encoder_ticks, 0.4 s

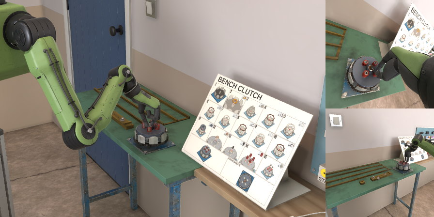R joints -2 29 126 -99 54, 423 -331 99, 0 0 -100, 69 -72 0, 0, tips 9 36 124, 19 55 125, 7 45 70, -10 42 62. Torso joints 714. Base. Camera -763 -1397 844, 70 59 -40, 65 -76 1
2022,2381,3481,918,2662,0,9,36,124,19,55,125,7,45,70,-10,42,62,714,0,0,2048

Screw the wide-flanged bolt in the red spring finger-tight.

2021,2380,3481,916,2662,0,19,43,121,18,49,123,7,45,70,-10,42,62,714,0,0,2048
